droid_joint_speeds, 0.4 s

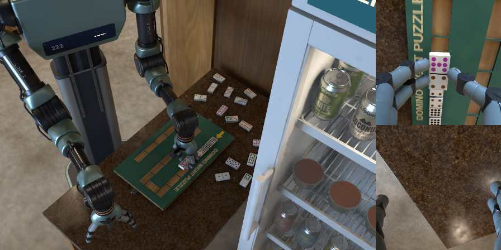R joints 33 -14 57 -12 -91 -82, 580 -108 110, 0 0 -100, 0 100 0, 126, tips 0 -75 146, 12 74 147, -12 74 147. L joints -1 -2 98 -2 -97 25, 414 228 66, 0 0 -100, -91 -42 0, 21, tips 0 20 145, 12 -18 147, -12 -18 146. Torso joints 823. Base. Camera 1235 -139 1398, -57 26 -78, 42 91 0

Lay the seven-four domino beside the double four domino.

[0.00, 0.00, 0.00, 0.00, 0.00, 0.00, 0.00, 0.000, 0.000, 0.000, 0.000, 0.000, 0.000, 0.000, 0.000, 0.000, 0.03, -0.10, -0.21, -0.12, 0.19, -0.04, 0.95, 0.000, 0.000, 0.000, 0.000, 0.000, 0.000, 0.000, 0.000, 0.000, 0.000, 0.000, 0.000, 0.000]
